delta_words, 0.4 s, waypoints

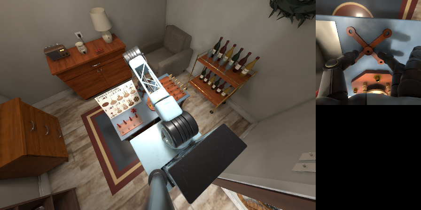R -188 1092 846, 1 100 -1, 81 0 58, 52, tips 0 -39 176, 30 122 159, 0 37 178, -30 125 157. Camera 1150, 0 87 49, 100 0 0

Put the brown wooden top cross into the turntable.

R right 1 down 8 near 1 tipaway 0 close 2t500502500i500502498m500498500r500500500
